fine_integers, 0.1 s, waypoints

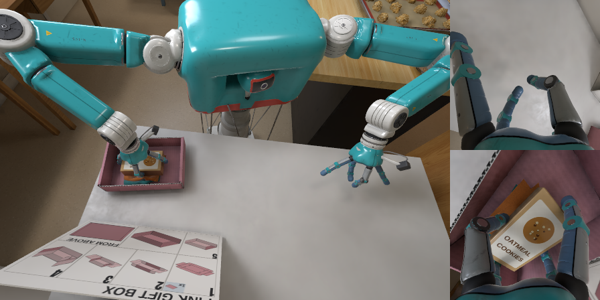R 257 -398 804, -3 1 -100, 99 -15 -4, 70, tips 0 -41 123, 75 0 122, 0 42 123, -76 0 121. L 468 244 876, 52 -17 -84, 79 -28 54, 14, tips 0 14 123, 96 0 109, 0 -14 123, -96 0 108. Base. Camera 606 -216 1488, -45 13 -88, 19 98 5
25672,-39760,80375,-23546,-20312,264,6996,0,-4121,12330,7528,0,12202,0,4215,12340,-7620,0,12116,46810,24449,87581,21488,15292,4582,1388,0,1372,12332,9615,0,10867,0,-1356,12269,-9578,0,10847,0,0,0

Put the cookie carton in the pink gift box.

25665,-39699,80297,-23550,-20317,259,7609,0,-4522,12349,7491,0,12218,0,4578,12347,-7670,0,12108,46828,24358,87549,21489,15293,4579,1475,0,1369,12335,9591,0,10908,0,-1364,12266,-9523,0,10915,-3,0,-2
